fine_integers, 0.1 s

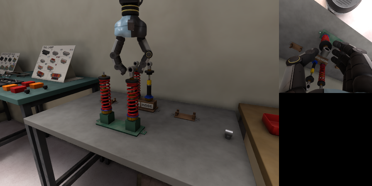R 642 -12 272, 0 0 -100, -38 93 -1, 43, tips 0 -34 176, 30 31 178, 0 32 178, -30 32 178. Camera 141 -244 343, 89 35 -30, 37 -93 0
64235,-1223,27179,-6019,30803,-71,4253,0,-3386,17618,3034,3119,17778,0,3197,17811,-3034,3152,17826

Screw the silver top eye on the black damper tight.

64208,-1304,27166,-12163,28925,-61,4199,0,-3388,17630,3034,3087,17784,0,3199,17820,-3034,3081,17755
